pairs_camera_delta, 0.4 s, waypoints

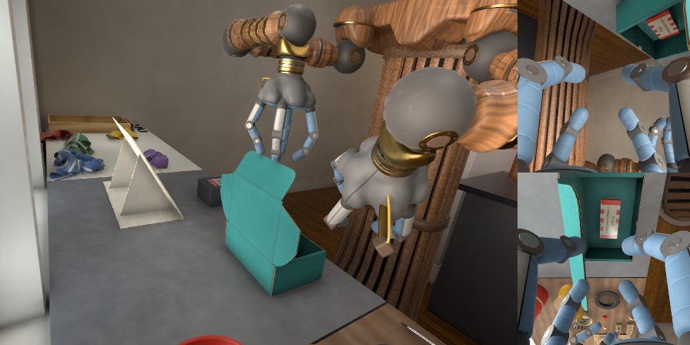R 50 -52 723, -12 96 27, 97 17 -17, 68, tips 0 -44 179, 44 0 179, 0 44 179, -42 0 179. L 192 63 552, 7 45 89, -84 51 -19, 68, tips 0 43 179, 44 0 179, 0 -44 179, -44 0 179. Base. Camera 1323, 11 -95 -29

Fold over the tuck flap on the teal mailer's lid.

R: position x=+4 y=+11 z=+9 rotation rx=+1.3 ry=+0.4 rz=-0.2 grip=+1 thumb thumb_x=+0 thumb_y=+0 thumb_z=+0 index index_x=+0 index_y=+0 index_z=+0 middle middle_x=+0 middle_y=+0 middle_z=+0 ring ring_x=-9 ring_y=-3 ring_z=+3 | L: position x=-1 y=+0 z=+0 grip=+1 thumb thumb_x=+0 thumb_y=-1 thumb_z=+0 index index_x=-1 index_y=+0 index_z=+0 middle middle_x=+0 middle_y=+0 middle_z=+0 ring ring_x=+0 ring_y=+0 ring_z=+0
